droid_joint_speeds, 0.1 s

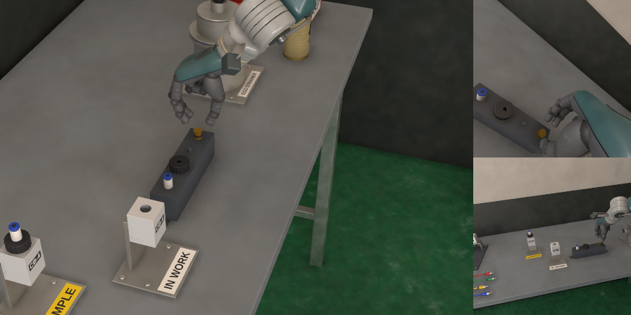R joints 96 54 -109 101 -126 58 -108, 612 -224 97, 0 0 -100, 98 -18 0, 26, tips 15 27 125, 24 67 126, 6 67 126, -9 40 66, -21 39 60. Torso joints 701. Base. Camera 414 776 836, 10 -77 -63, -99 -14 1

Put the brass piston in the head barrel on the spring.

[-0.17, -0.02, -0.03, -0.07, -0.16, -0.13, 0.09, 0.73, 0.000, 0.000, 0.000, 0.000, 0.000, 0.000, 0.000, 0.000, 0.000, 0.000, 0.000, 0.000, 0.000, 0.000, 0.000, 0.000, 0.000, 0.000, 0.00]
